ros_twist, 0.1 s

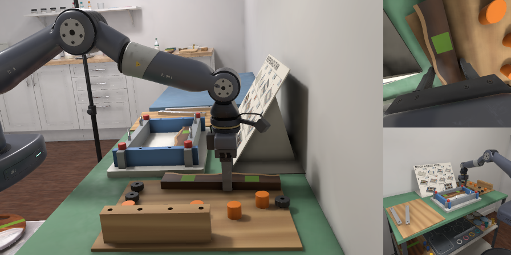R 717 -33 25, 0 0 -100, -5 -100 0, 64. Base. Camera 736 -790 379, -12 95 -28, 99 11 -7

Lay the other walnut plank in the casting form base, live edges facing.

twist: {linear: {x: 0.000, y: 0.000, z: 0.000}, angular: {x: 0.00, y: 0.00, z: 0.00}}
gripper: {position: 0.024}
cmd_vel: {linear: {x: 0.000, y: 0.000}, angular: {z: 0.00}}
